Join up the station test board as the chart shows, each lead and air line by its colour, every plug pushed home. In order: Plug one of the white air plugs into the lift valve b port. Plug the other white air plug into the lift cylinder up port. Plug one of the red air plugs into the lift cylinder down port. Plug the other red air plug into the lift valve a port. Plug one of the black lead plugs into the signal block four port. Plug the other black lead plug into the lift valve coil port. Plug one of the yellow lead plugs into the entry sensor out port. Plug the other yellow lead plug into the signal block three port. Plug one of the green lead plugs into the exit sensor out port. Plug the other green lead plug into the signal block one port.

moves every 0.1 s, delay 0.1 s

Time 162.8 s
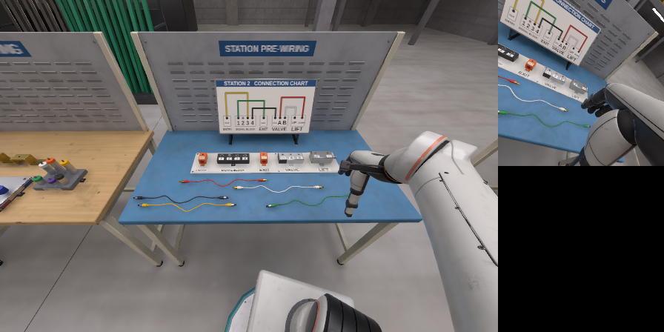C546 R577619336500600500527500596136t521485675i530648677m506649678r482650673l460647646e523545213

hold
Ri499500500m500498500
Ri497500500m500473498r500485502l500497502
Ri494500500m501437479r501441491l502469509
Ri493500499m502425446r502417458l509424494
Rm503449440r503434425l510416453
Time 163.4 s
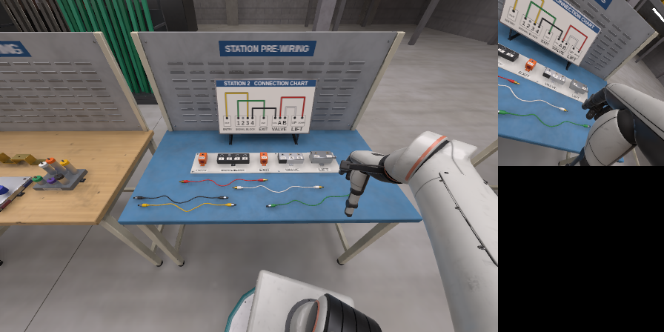C546 R577619336500600500527500596125t521485675i526649677m506613672r482622674l461636651e523545213

Rm502480460r502472437l506450436
Rm501496486r501496470l501489454
Rm500499492l500502481
Rm500500494r500500497
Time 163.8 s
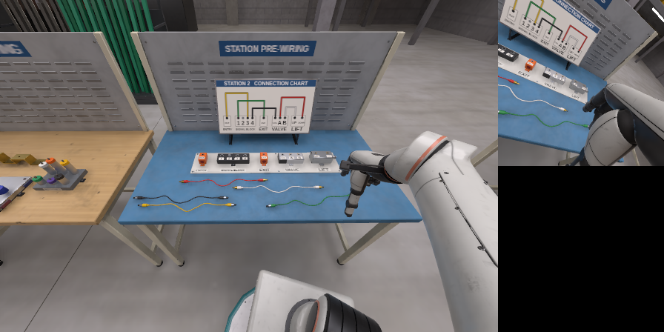C546 R577619336500600500527500596097t521484675i522643678m509562612r485557596l469554592e523545213

R500497500l501500497
R500490500l501501498e500491500
R501483500e500482500
R501481500e500478501
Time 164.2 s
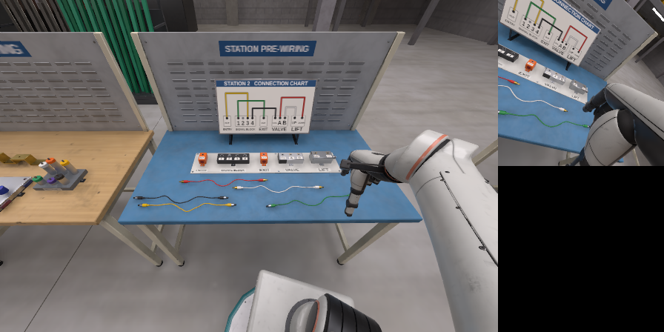C546 R577618336500600499527501596097t521484675i522643678m509562606r485557594l470555585e523545213

R500486500e500484501
Re500493500
hold
R501500500
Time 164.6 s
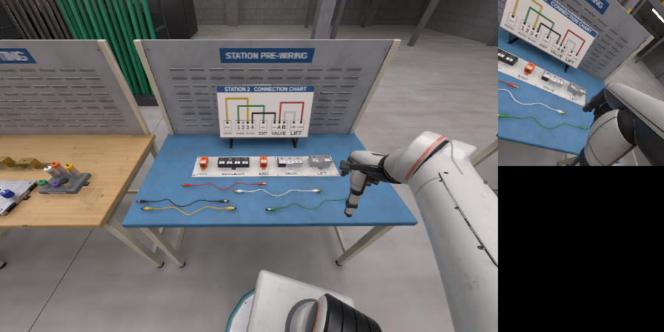C546 R577619336500600500527500596097t521484675i522643678m509562606r485557594l470556585e524545213

hold
hold
hold
B501494503
B504484509
